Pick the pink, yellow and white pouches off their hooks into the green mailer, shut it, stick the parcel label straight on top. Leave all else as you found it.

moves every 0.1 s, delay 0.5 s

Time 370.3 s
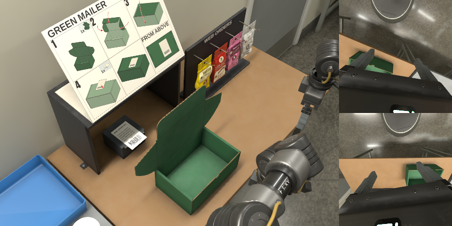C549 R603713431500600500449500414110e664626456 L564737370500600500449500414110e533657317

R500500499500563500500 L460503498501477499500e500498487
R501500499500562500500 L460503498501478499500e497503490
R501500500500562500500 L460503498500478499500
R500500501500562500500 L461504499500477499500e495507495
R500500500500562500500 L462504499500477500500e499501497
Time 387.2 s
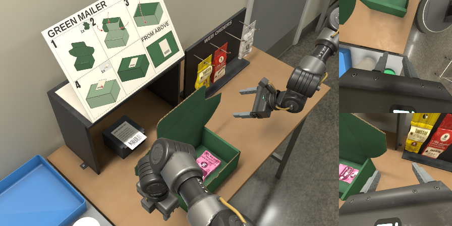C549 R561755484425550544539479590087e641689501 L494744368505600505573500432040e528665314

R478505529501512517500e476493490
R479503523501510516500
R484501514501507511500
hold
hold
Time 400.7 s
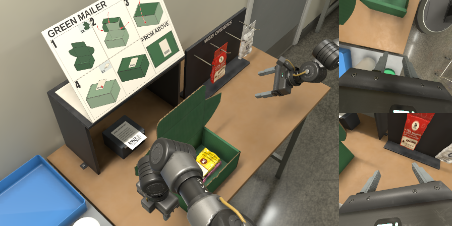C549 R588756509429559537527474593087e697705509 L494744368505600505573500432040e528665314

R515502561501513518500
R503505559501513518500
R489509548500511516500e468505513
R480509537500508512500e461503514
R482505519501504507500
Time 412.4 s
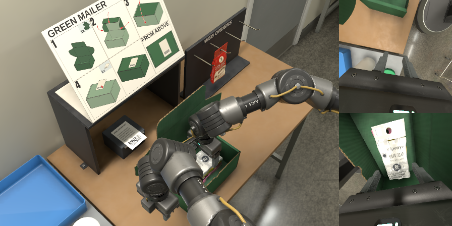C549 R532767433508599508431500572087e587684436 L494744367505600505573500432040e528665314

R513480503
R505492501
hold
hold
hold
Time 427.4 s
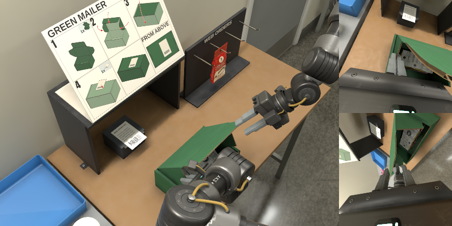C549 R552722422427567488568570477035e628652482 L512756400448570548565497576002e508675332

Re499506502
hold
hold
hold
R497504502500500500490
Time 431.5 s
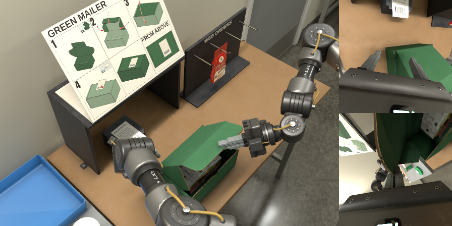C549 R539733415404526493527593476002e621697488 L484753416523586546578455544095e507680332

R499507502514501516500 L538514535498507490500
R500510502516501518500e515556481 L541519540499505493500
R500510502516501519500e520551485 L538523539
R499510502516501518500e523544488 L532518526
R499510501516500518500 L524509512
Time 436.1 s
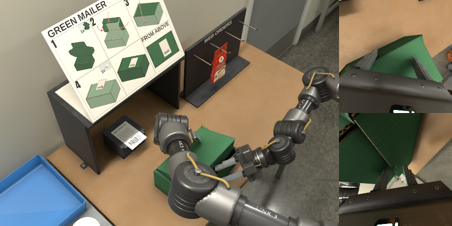C549 R542770413412546486547577456040e634736485 L514768440529587539590462519095e514688355

R507481497512489495500e475449510 L497479500503496499500
R507481497515486494500e470438506 L498470499506492494500
R506481499516486493500e468432502 L495467499509488490500
R504482500516485492500 L491471499510487488460
R501483503516486492500 L482479499511486487460
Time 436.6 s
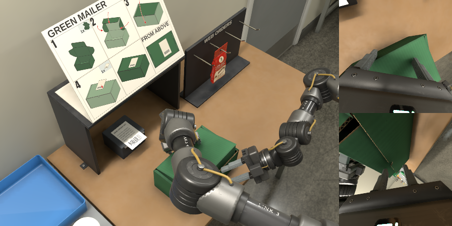C549 R548767410413547485549577459041e633734486 L513768440519591536594473519095e515685357

R499484505517486492500 L476489498511486486460
R495485507517485492500 L470495497512485486460
R492486508516485492500 L469498497512486487466
R489488508516485493500 L468499497512486487500
R488490509516485493500 L469500497512486487500
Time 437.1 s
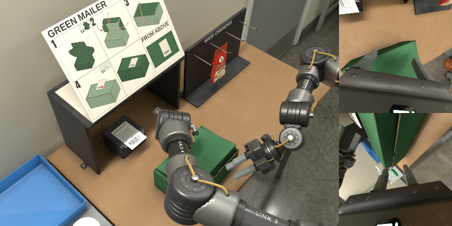C549 R550758409423560479563578493041e621706487 L510755440524582551585457531083e510685345

R487491510516485493500 L469500496512485486500
R486492510516486493529 L468500496512485487500
R486492510516486493500 L468499496511485487500
R486493510516485493500 L468499496511486487500
R486494511516485494500 L468500496512486486500
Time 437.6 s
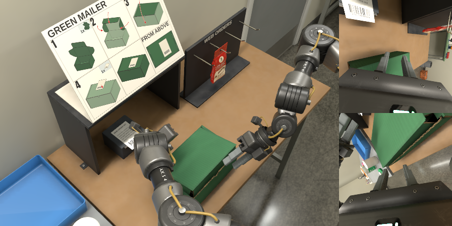C549 R547752413436574480568567529041e616687483 L495753439526565571564433538034e507696333

R485497511516486494500 L468502496512486487500
R484499511516486494500e486480475 L469506496512485487500
R483502510516486493500 L471510497511485487500
R484506509516485493500 L477518498511485486500
R485510508516486493500 L484523500512485487500
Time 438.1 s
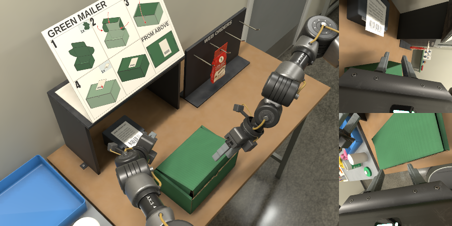C549 R540748418449585487564548560070e611675475 L480753437519546587539415536034e507708326

R486512508516486494500 L492527501512485487500
R487514506515486494500 L497528502512486487500
R489515504514487494500 L500528503511487488500
R491516504511490495500 L502528503509489490500
R494518503507494498500 L504524506506492494500
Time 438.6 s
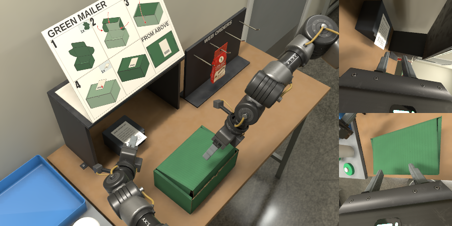C549 R533749422460591498552525582070e603669462 L469758436507528596513405527034e510723324

R498520502503497499500 L505520506
R501520500 L505512506
R502519499
R502518498
R502518498
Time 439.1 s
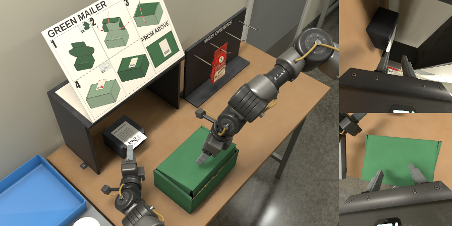C549 R527757425468594511535501594070e597670450 L468772437490511599490401510034e518741324

R501516499
R500514499
R500510500
R500507500
R500506500
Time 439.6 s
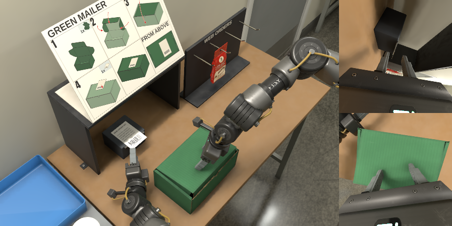C549 R528765424468594511534500594070e595676450 L469775438488510599490401509034e520743326

hold
R500506500
hold
hold
hold
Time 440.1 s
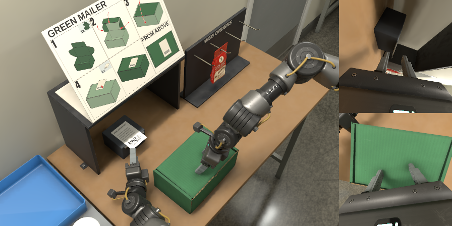C549 R528769424468594513534499594070e595679449 L469775438488510599490401509034e520743326

hold
L498501501
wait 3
R501493502 L499501506
R502480506499500500460 L498502512
R505468519 L498502519
R511465532e519472527 L499501521
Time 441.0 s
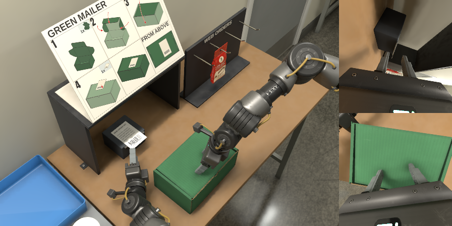C549 R528769424468594513534499594070e594679449 L469775438488510599490401509034e520743327

R515468542e524473534 L499501520
R516473545e525478534 L499501517499500500466
R513479542e523484530 L499502510
R510483534e519489524
R507491520e512493514
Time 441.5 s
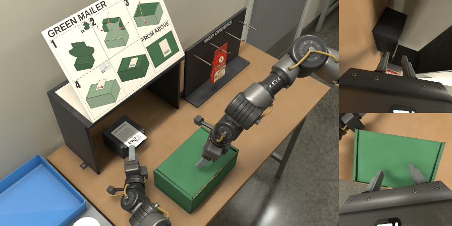C549 R530759432467594512534500594047e598672455 L468776445489510599490401509034e521742334

R503495508
hold
hold
hold
hold
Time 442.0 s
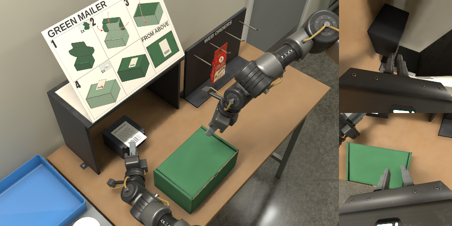C549 R535750448467594512534500594030e608664467 L467776448489511599490401509000e522741341

hold
L501487498
L501471496
L501451493
L503443489
L513444486
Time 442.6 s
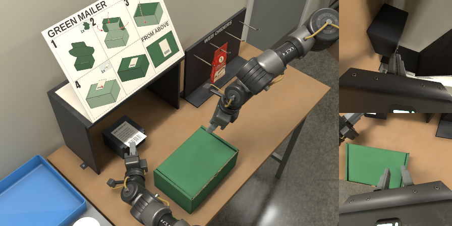C549 R536750448468594512534500594030e608664467 L467776449489510599490401509000e522741341

L525453483
L540472479e496497452
L550485476e501504453
L557497474e506508455
L557499474
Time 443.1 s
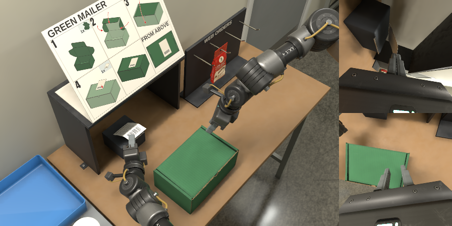C549 R536750448468594512534500594030e608664467 L470754444488511599490401510000e515735326

L557500474
R499501499 L557500475
R490502493 L558500475
R479503486 L557501475
R467504477 L555504475
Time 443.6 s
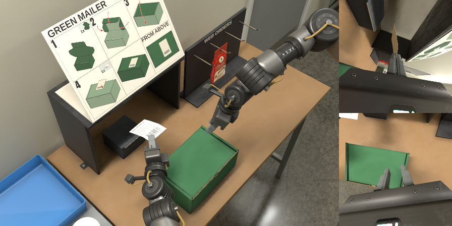C549 R535750448468594512534500594030e608664467 L491749434488511599490401510000e516736304

R461505473 L552508476e514511478
R462505473 L538518482e514514485
R468505478 L523526490e513515491
R481502488 L508523496
R492501495
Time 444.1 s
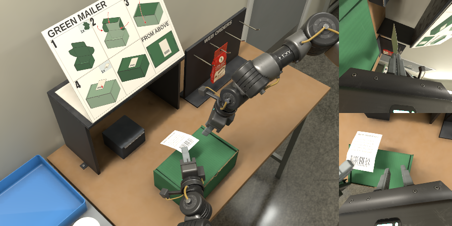C549 R527752442468594512534500594029e603666461 L520749420488511599490401510000e522741290

hold
L501500501
hold
hold
hold
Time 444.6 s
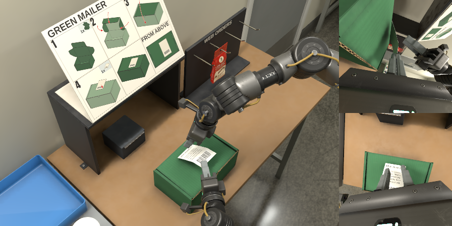C549 R516753435468594512534500594030e595671446 L528757416489511599490401510000e526746285

L501500500
hold
hold
hold
R500507500 L501504499
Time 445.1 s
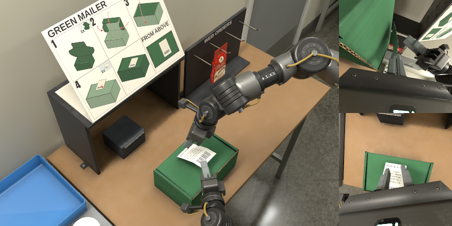C549 R516753435468594512534500594030e595671446 L528757417489511599490401510000e526746285

R500514501 L502509499
R500522501 L503514499
R500524501 L503516500
R500524499 L503515500
R500520500 L503513499500500500514
R501517500 L501507499
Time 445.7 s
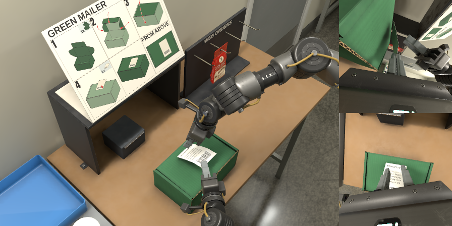C549 R516754435468594512534500594030e595673446 L529758416489511599490401510000e527747285

R501515500
R500514500
R500512500
R500508500
hold
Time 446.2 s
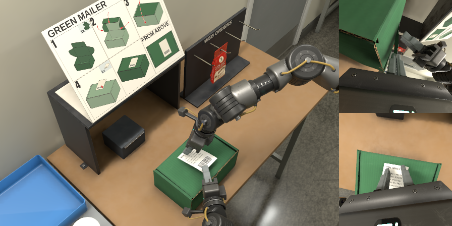C549 R516766435468594512534500594030e593680446 L530765416489511599490401510014e530750285

hold
L499501500
L500499493
R501506500 L501496485
R503501498 L502493473
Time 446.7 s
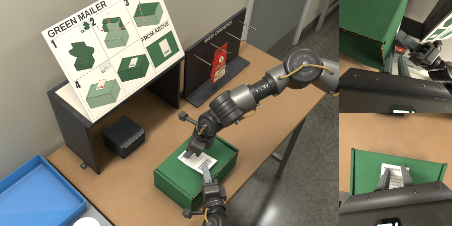C549 R516769435467594513534499594030e593682446 L530765416489511599490401510014e530750285

R507495494 L502489466500501500540
R516496485 L498485465500501500540
R523499479 L492479469501500500540
R520507483 L487477473501500500539
R510510492 L484478475
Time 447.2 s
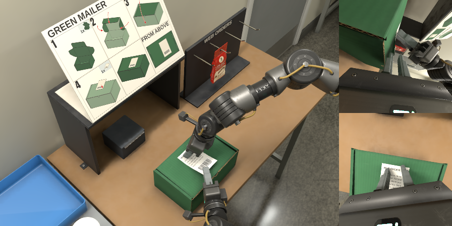C549 R517769435467594513534499594030e593682446 L531764411489511599490401510014e530747280

R501509499 L480480477
L477481478
R500507500 L474482479
R500506500 L474483480
R503500497 L476485483
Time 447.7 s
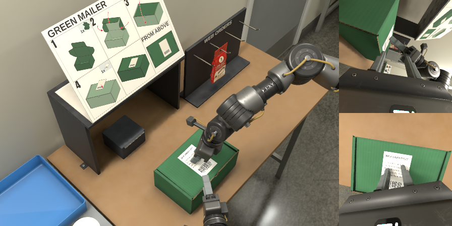C549 R524769428467594512534500594030e594680449 L527755396489510599490401509054e529734266

R507495494e502491501 L481488487
R516496485 L489492492
R522499480
R519506483
R509510493
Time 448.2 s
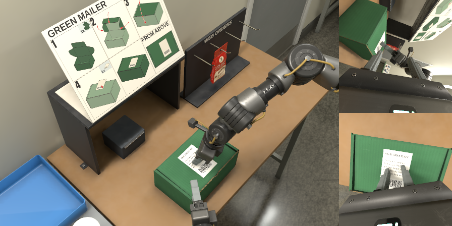C549 R524769428467594513534499594030e594680449 L516746386489510599490401509070e529720257

R502509500
hold
hold
hold
hold
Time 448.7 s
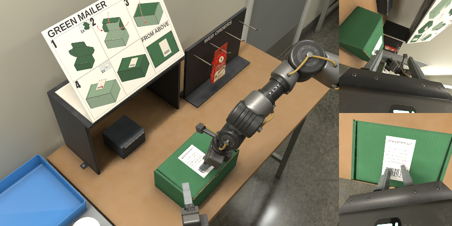C549 R531769422467594512534500594030e595678450 L513744383489510599490401509070e529717256

L499501502
hold
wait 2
R501493501499500499540
R504478502
R512462507
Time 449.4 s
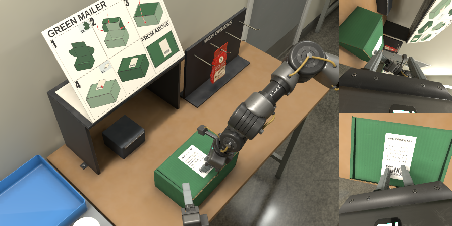C549 R531769422467594513534499594030e595678449 L513744384489510599490401509070e529717256

R524456512
R534456517
R538460519
R540463520e531466530
R540464520e533467528
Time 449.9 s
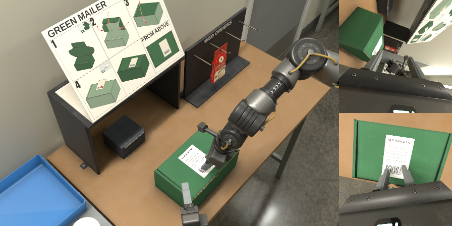C549 R532763423468594512534500594048e597673451 L513745384489510599490401509070e529717256

R536468517e531472524
R530473514e526479519
R518484509e516487511
hold
hold
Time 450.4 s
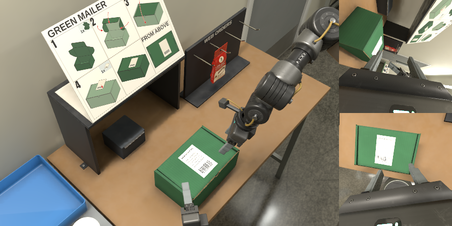C549 R551742432467594512534500594070e610657465 L513745384489510599490401509070e529717256

R500501499500500500500
hold
R501500500
hold
hold
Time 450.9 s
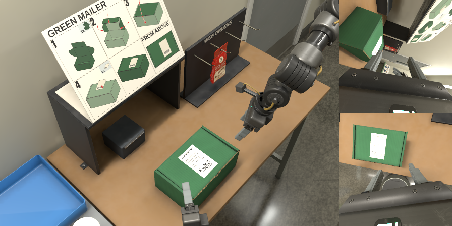C549 R557737435468594512534500594070e617651470 L513745384489510599490401509070e529717256

hold
hold
hold
hold
hold
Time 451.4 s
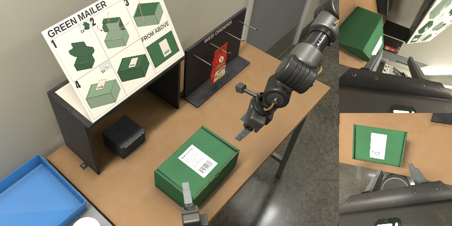C549 R558737435467594512534500594070e617651470 L513745384489510599490401509070e529717256

hold
hold
hold
hold
hold
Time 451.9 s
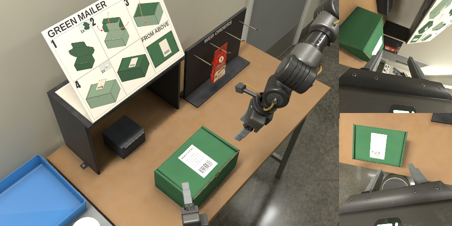C549 R557737435467594512534500594070e617651470 L513745384489510599490401509070e529717256

hold
hold
hold
hold
hold
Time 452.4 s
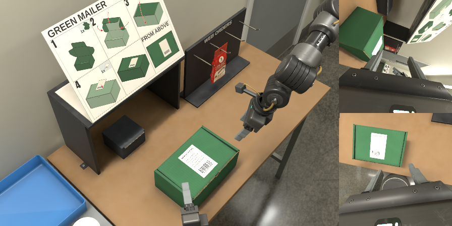C549 R557737435467594512534500594070e617651470 L513745384489510599490401509070e529717256

done
